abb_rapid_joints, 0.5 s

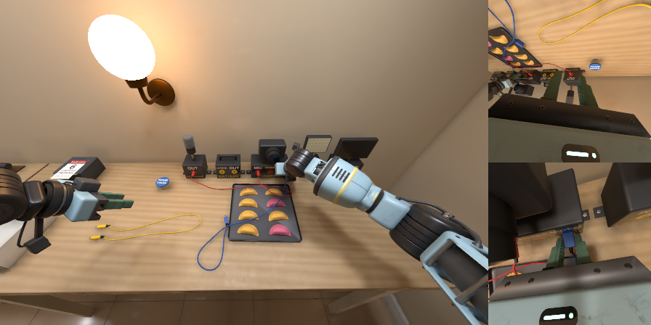R joints 80 27 -68 78 37 -67 50, 672 -175 870, 57 1 -82, 1 -100 -1, 21. L joints 85 90 -68 134 76 -51 20, 429 327 1014, 53 -30 -79, 48 87 -1, 32. Torso joints 457. Base. Head 0 41. Camera 167 0 1381, 75 0 -66, 0 -100 0
T_ROB_R: MoveAbsJ [80.1,27.1,-68.2,78.2,36.8,-66.8,50.2], vmax, fine, tool0;
T_ROB_R: g_MoveTo 21.1;
T_ROB_L: MoveAbsJ [85.2,89.5,-68.4,134.2,75.8,-51.4,20.3], vmax, fine, tool0;
T_ROB_L: g_MoveTo 31.8;
Set_torso [457.5];
Set_base [0.0,0.0,0.0];
Set_head [-0.1,41.3];

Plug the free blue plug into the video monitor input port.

T_ROB_R: MoveAbsJ [80.7,28.1,-69.2,79.9,37.4,-67.3,51.4], vmax, fine, tool0;
T_ROB_R: g_MoveTo 39.8;
T_ROB_L: MoveAbsJ [85.1,89.0,-68.4,134.2,75.7,-51.7,19.5], vmax, fine, tool0;
T_ROB_L: g_MoveTo 25.8;
Set_base [-0.1,0.0,0.0];
